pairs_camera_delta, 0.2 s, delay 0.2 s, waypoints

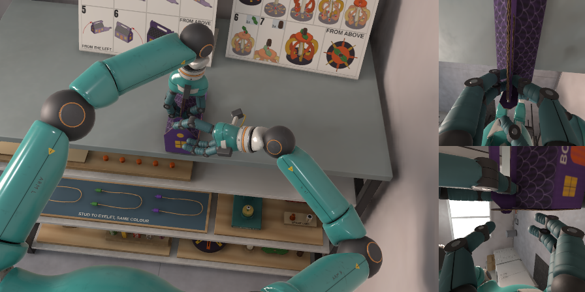R -84 -27 1078, -91 -8 41, 31 54 78, 61, tips 0 -37 145, 12 46 147, -12 36 147. L -90 -78 1111, -19 59 79, 98 20 9, 0, tips 0 6 143, 12 -8 145, -12 -8 146. Base. Camera 970, 5 -61 -79

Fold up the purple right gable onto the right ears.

R: position x=+46 y=+0 z=+27 rotation rx=-3.7 ry=-1.4 rz=-4.7 grip=-1 thumb thumb_x=+0 thumb_y=-1 thumb_z=+0 index index_x=+0 index_y=-7 index_z=-1 middle middle_x=+0 middle_y=+2 middle_z=+0 | L: position x=-20 y=-31 z=-33 rotation rx=-1.8 ry=+8.7 rz=+11.4 thumb thumb_x=+0 thumb_y=-18 thumb_z=-11 index index_x=+0 index_y=+15 index_z=-8 middle middle_x=+0 middle_y=+16 middle_z=-8 | base forward=+0 left=+0 turn_left=+0.0
